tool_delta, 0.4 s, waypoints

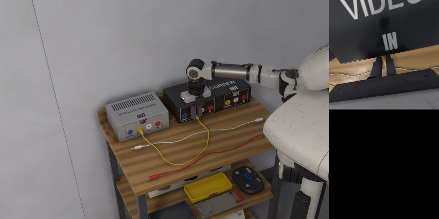R 74 1099 1441, 0 100 1, 92 0 40, 11. Base. Camera 1143, -3 59 80, 100 5 0

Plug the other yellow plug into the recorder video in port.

R511500500500500501489 B500500500
